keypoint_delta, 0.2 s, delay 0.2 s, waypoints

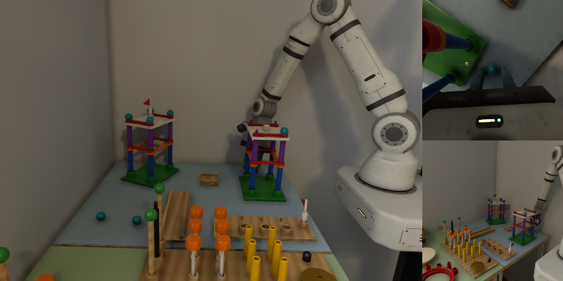R 162 421 1049, -16 98 -13, -63 0 78, 37. Camera 433, 1 29 96, 100 -4 0

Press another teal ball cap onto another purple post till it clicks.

R500506500474499528521499470
